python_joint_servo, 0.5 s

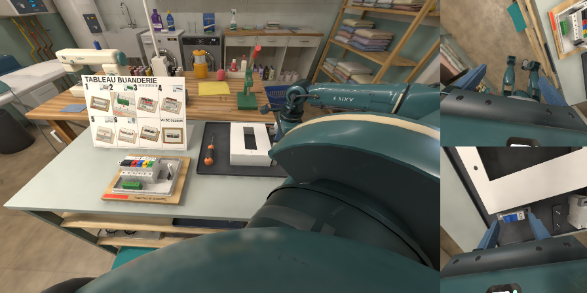R joints 78 115 -91 118 -91 76 -36, 233 -525 86, 1 1 -100, 62 -78 0, 61. L joints 119 45 -84 116 -60 104 -105, 341 161 326, 0 0 -100, 0 -100 0, 110. Torso joints 364. Base. Head -45 44. Camera 87 -58 495, 51 -51 -70, -71 -71 0
right.servo_j([1.361, 2.014, -1.593, 2.052, -1.583, 1.327, -0.637])
right.gripper.move(0.061)
left.servo_j([2.072, 0.794, -1.467, 2.025, -1.039, 1.813, -1.825])
left.gripper.move(0.110)
torso.move(0.364)
base.move(0.000, 0.000, 0.000)
head.move(-0.787, 0.772)

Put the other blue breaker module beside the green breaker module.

right.servo_j([1.344, 1.991, -1.654, 2.033, -1.611, 1.255, -0.636])
right.gripper.move(0.019)
left.servo_j([2.074, 0.793, -1.465, 2.022, -1.037, 1.816, -1.825])
torso.move(0.363)
